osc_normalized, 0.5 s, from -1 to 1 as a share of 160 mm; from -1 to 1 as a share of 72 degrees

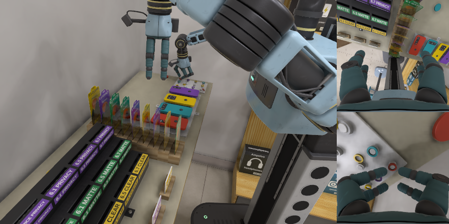R 279 -637 15, -15 -8 -98, 48 -88 0, 18, tips 19 -17 109, 19 17 109, -19 17 109, -19 -17 109. L 428 20 336, 0 0 -100, 0 -100 0, 112, tips 19 66 131, 19 -66 131, -19 -66 131, -19 66 131. Base. Camera 417 627 568, -4 -85 -53, -100 1 7

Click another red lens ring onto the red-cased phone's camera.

[0.005, 0.002, -0.023, 0.000, 0.000, 0.000, 0.85, 0.000, 0.033, 0.000, 0.000, -0.030, 0.001, 0.000, -0.029, -0.003, 0.000, 0.029, -0.002, 0.000, 0.000, 0.000, 0.000, 0.000, 0.000, -1.00, 0.000, 0.000, 0.000, 0.000, 0.000, 0.000, 0.000, 0.000, 0.000, 0.000, 0.000, 0.000, 0.000, 0.000, 0.000]
